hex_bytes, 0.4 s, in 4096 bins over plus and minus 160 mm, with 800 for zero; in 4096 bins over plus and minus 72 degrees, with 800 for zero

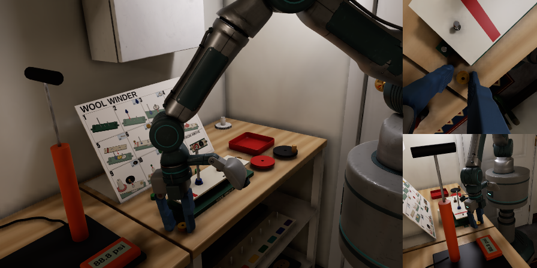R -60 503 669, 11 99 -3, 97 -12 -20, 34. Base. Camera 517, -2 37 93, 100 6 0

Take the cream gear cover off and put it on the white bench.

8018427228008008009E7800800800
